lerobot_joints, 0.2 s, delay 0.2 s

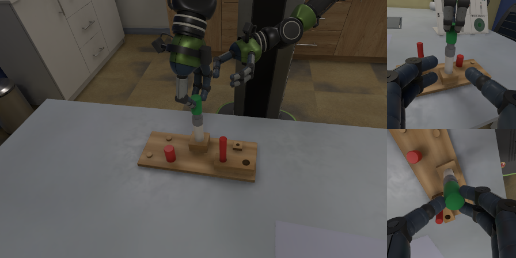R joints -24 19 81 -18 -69 -149, 590 -20 177, -8 1 -100, -99 9 8, 14, tips 0 -15 144, 12 18 147, -12 15 147. L joints -34 -21 85 136 -24 -45, 448 3 149, 97 -18 -16, -18 -98 0, 34, tips 0 26 145, 12 -25 147, -12 -25 147. Torso joints 737. Base. Camera 978 182 520, -62 -34 -71, -41 91 -8
{"right_j1.pos": -24.2, "right_j2.pos": 18.6, "right_j3.pos": 81.0, "right_j4.pos": -17.8, "right_j5.pos": -68.5, "right_j6.pos": -148.6, "right_grip.pos": 11, "right_thumb_x.pos": 0.0, "right_thumb_y.pos": -14.6, "right_thumb_z.pos": 143.8, "right_index_x.pos": 11.5, "right_index_y.pos": 17.5, "right_index_z.pos": 146.5, "right_middle_x.pos": -11.5, "right_middle_y.pos": 15.3, "right_middle_z.pos": 146.5, "left_j1.pos": -34.0, "left_j2.pos": -20.7, "left_j3.pos": 85.4, "left_j4.pos": 136.4, "left_j5.pos": -24.3, "left_j6.pos": -45.4, "left_grip.pos": 27, "left_thumb_x.pos": 0.0, "left_thumb_y.pos": 26.0, "left_thumb_z.pos": 145.3, "left_index_x.pos": 11.5, "left_index_y.pos": -25.3, "left_index_z.pos": 146.6, "left_middle_x.pos": -11.5, "left_middle_y.pos": -24.9, "left_middle_z.pos": 146.8, "t1.pos": 737.3, "forward.pos": 0.0, "left.pos": 0.0, "turn_left.pos": 0.0}

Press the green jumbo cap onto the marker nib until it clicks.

{"right_j1.pos": -24.2, "right_j2.pos": 18.5, "right_j3.pos": 79.3, "right_j4.pos": -17.9, "right_j5.pos": -66.7, "right_j6.pos": -148.0, "right_grip.pos": 0, "right_thumb_x.pos": 0.0, "right_thumb_y.pos": 14.5, "right_thumb_z.pos": 127.7, "right_index_x.pos": 11.5, "right_index_y.pos": -11.4, "right_index_z.pos": 132.6, "right_middle_x.pos": -11.5, "right_middle_y.pos": -11.7, "right_middle_z.pos": 133.2, "left_j1.pos": -34.0, "left_j2.pos": -20.7, "left_j3.pos": 85.4, "left_j4.pos": 136.4, "left_j5.pos": -24.3, "left_j6.pos": -45.4, "left_grip.pos": 27, "left_thumb_x.pos": 0.0, "left_thumb_y.pos": 26.0, "left_thumb_z.pos": 145.3, "left_index_x.pos": 11.5, "left_index_y.pos": -25.7, "left_index_z.pos": 146.4, "left_middle_x.pos": -11.5, "left_middle_y.pos": -25.0, "left_middle_z.pos": 146.8, "t1.pos": 737.3, "forward.pos": 0.1, "left.pos": 0.0, "turn_left.pos": 0.0}
